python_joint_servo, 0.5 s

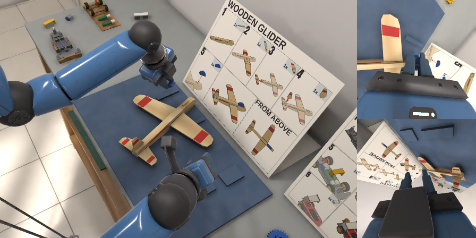R joints -8 -13 115 29 -55 101, 497 -68 131, 65 49 -58, -75 33 -57, 31. L joints -3 13 95 -11 -89 -66, 584 231 98, 33 18 -93, 86 34 37, 14. Torso joints 706. Base. Camera 217 -419 811, 35 55 -76, 85 -53 0
right.servo_j([-0.141, -0.224, 2.012, 0.503, -0.960, 1.761])
right.gripper.move(0.031)
left.servo_j([-0.057, 0.226, 1.652, -0.200, -1.546, -1.159])
left.gripper.move(0.014)
torso.move(0.706)
base.move(0.000, 0.000, 0.000)

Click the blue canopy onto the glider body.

left.servo_j([-0.168, 0.168, 1.660, -0.377, -1.349, -1.618])
left.gripper.move(0.000)
